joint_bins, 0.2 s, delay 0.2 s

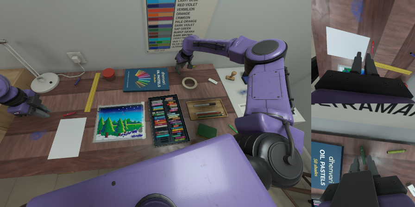R joints 103 42 49 67 -55 -59 29, 656 -355 55, 26 2 -97, 9 -100 0, 26. L joints 109 77 69 104 -54 -104 -40, 474 404 143, 1 0 -100, 99 -15 1, 14. Torso joints 688. Base. Head -17 61. Camera 113 -19 636, 47 -14 -87, -29 -96 0

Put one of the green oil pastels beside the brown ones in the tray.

125 126 128 125 129 129 127 72 128 128 128 127 128 128 128 39 128 128 128 128 128 128
